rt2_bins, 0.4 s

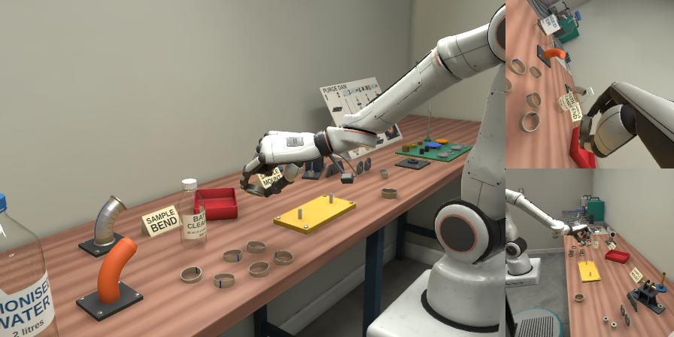R 567 55 138, 64 3 -77, 50 74 44, 25, tips 21 35 177, 22 97 178, 9 64 89, -15 61 80, -31 59 72. Base. Camera -172 864 525, 65 -70 -29, -74 -67 -4

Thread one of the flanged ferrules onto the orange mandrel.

0 134 211 139 167 125 126 237 128 128 128 128 128 128 128 128 128 128 128 128 128 128 128 128 128 128
